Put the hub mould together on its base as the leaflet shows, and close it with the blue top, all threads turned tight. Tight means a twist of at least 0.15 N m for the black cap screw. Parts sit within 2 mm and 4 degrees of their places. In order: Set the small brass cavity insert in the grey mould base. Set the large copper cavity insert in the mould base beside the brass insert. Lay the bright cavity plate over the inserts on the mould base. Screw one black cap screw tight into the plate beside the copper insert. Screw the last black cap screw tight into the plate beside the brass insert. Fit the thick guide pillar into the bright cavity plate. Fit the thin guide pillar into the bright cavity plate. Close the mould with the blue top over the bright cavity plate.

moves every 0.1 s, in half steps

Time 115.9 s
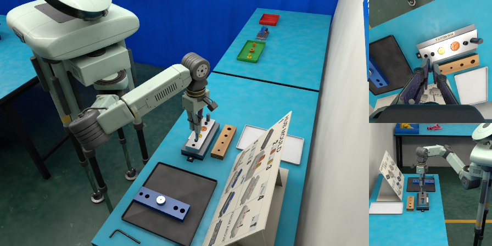C540 R506667443501600500568500573009e429629401

R482518491
hold
R500500500
hold
R501502498
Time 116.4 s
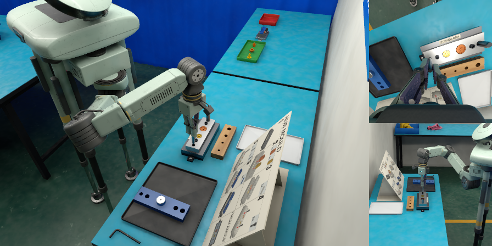C540 R503670442500600500568500574009e426631400

R501504498
R501508498
R500510500
R500510500
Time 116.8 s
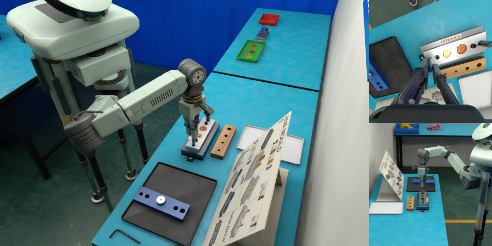C540 R503671441500600500568500574009e426631400

R500510500
R500510500
hold
hold
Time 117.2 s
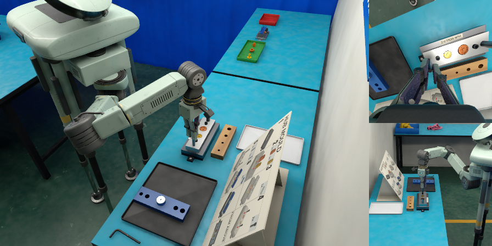C540 R503673441500600500568500574009e426632399

hold
R500512500
R500524500
R500532500
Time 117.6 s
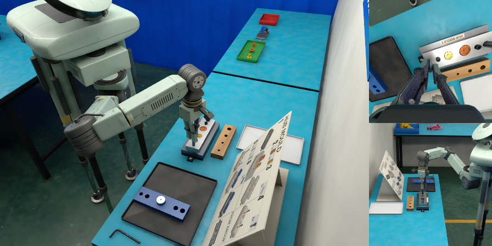C540 R503676441500600500568500574009e426633399

R500530500
R500524500
R500518500
hold
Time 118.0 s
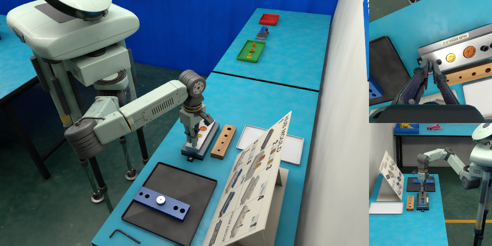C540 R503681441500600500568500574009e426636398

hold
R500504500500500500515
hold
hold
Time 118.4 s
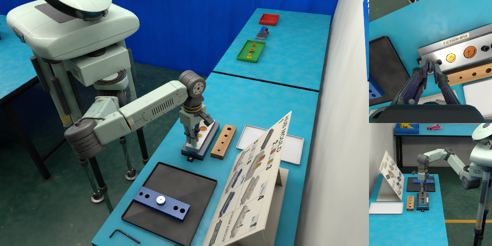C540 R503681441500600500568500573013e425636398

hold
hold
hold
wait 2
R500482500
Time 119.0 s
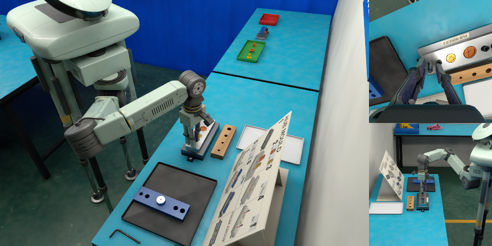C540 R503681441500600500568500574025e425636398

R498464496500500500540
R488460477500498500540
R478468452500496500540
R465480426502492501540e433490507
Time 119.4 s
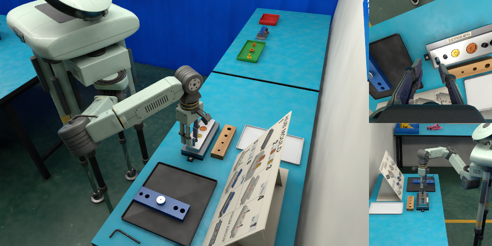C540 R501674437500600500567500574039e421634399

R456490409500488500539e419498507
R450498400500484500500e418498512
R450504400500484500500e424500515
R449508398499484502500e431504515
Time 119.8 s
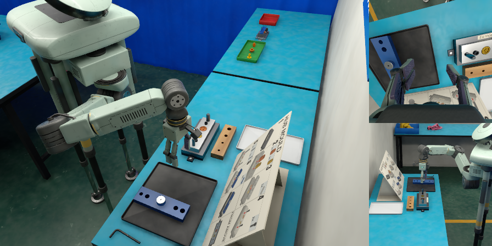C540 R490673414500600501558499582077e404633401

R452512401499482502500e440496518
R453518402500482500500e449502516
R453524402498484499500
R458536410498486499500e464516509
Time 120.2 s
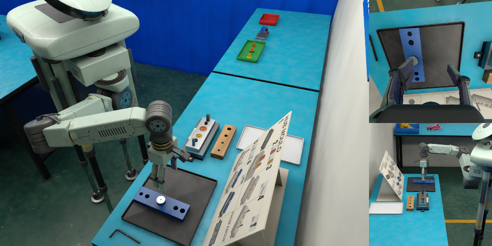C540 R481677396500600501548499588078e393636404

R463544422497488501500e472500511
R473546447
R488538474
R496524491
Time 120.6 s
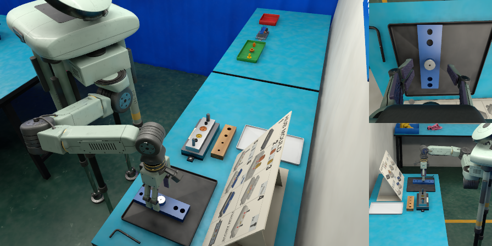C540 R475685384500600500544500590078e388638405

hold
hold
hold
R503512499500500500491
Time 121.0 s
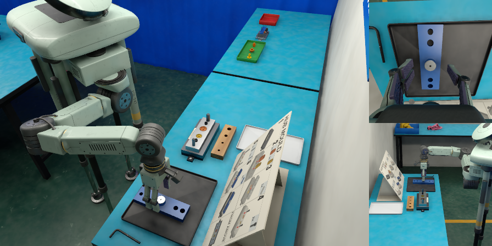C540 R475686384500600500544500590078e388638405

R503524499
R500530500
R500526500
R500522500
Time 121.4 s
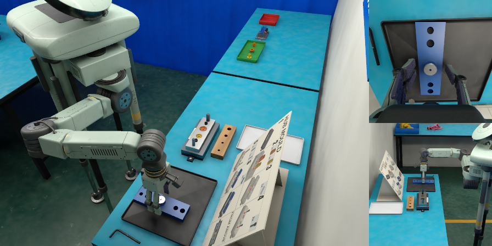C540 R475692383500600500544500590069e388640405

R500516500
hold
hold
R500500500500500500460
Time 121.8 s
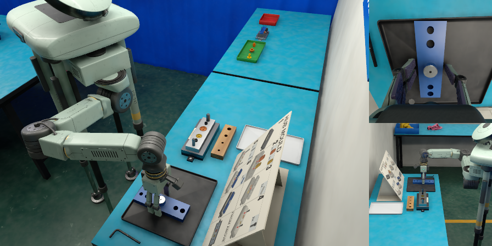C540 R475694383500600500544500590069e388641405

R500500500500500500460
R500500500500500500460
R500500500500500500460
R500500500500500500460
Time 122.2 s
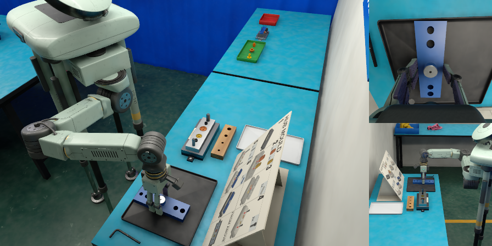C540 R475694383500600500544500590056e388641405

R502500501500500500490
R500500500500500500490
R500500500500500500490
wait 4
R502482501
R502462504500498500500
R509434520500492500500
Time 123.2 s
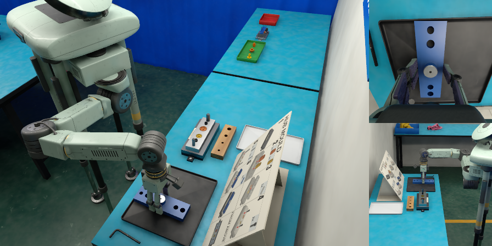C540 R476692384500600500543500590056e388640405

R517418538500482500500
R530414562500464500500
R536428577500448500500
R542444590500436500500
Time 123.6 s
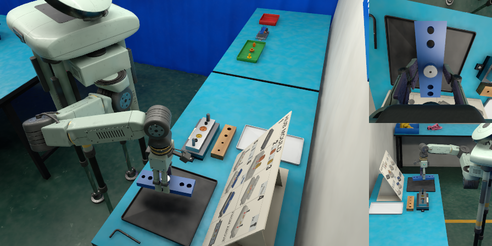C540 R481677395500600500520500598056e393633405

R542458590500436500500
R545466592500436500500
R544472594501436498500
R543476596501434498500
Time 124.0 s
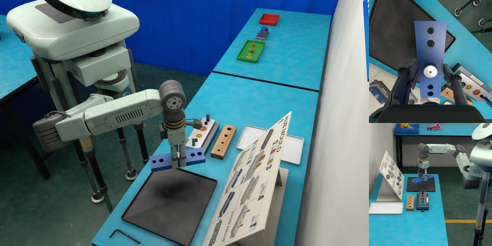C540 R489671412499600500479500598056e403632402

R545480597501432498500
R544482594500434500500
R545486597500436500500
R545488597500436500500
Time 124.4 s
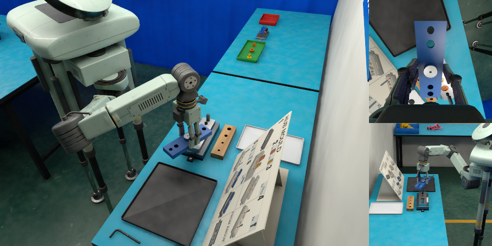C540 R500669435500600500431500572056e420631400

R545492597500438500500
R544496591501450498500
R537500583501468498500
R528504563500484500500
